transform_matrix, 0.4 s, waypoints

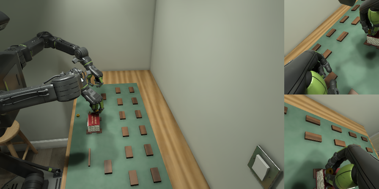R 446 46 900, 0 0 -100, 86 -51 0, 8, tips 14 36 124, 24 59 125, 6 60 124, -10 43 56, -22 42 51. L 439 252 924, -9 -19 -98, -89 45 0, 9, tips 18 -30 107, 18 -64 108, 7 -43 74, -10 -40 66, -21 -39 59. Base. Camera 482 -882 1587, 19 82 -53, 98 -19 6
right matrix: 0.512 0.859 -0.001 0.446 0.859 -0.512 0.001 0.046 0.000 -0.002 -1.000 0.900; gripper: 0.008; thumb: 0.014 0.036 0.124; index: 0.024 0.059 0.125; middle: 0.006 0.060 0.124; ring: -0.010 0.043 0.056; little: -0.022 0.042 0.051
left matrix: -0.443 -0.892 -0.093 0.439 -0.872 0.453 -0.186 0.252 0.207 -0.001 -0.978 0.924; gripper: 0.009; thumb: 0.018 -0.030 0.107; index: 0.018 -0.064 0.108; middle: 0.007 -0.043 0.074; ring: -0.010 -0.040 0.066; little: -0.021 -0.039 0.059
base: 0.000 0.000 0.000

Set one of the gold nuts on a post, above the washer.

right matrix: 0.952 0.305 -0.005 0.446 0.305 -0.952 -0.004 0.046 -0.006 0.003 -1.000 0.898; gripper: 0.000; thumb: 0.018 0.049 0.120; index: 0.021 0.050 0.122; middle: 0.006 0.055 0.122; little: -0.021 0.041 0.051
left matrix: -0.443 -0.892 -0.093 0.439 -0.872 0.453 -0.186 0.251 0.208 -0.001 -0.978 0.923; middle: 0.007 -0.043 0.073; little: -0.021 -0.040 0.059
